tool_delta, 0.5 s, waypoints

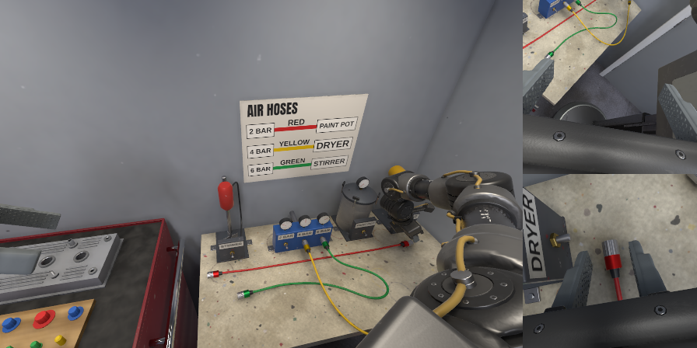R 562 664 577, 58 81 11, 18 0 -98, 40. L -253 200 170, 76 56 32, 56 -34 -75, 110. Base. Camera 735, 0 56 83, 100 0 0

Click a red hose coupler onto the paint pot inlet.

R472498548500500501500 L499500499500500500500 B500500500
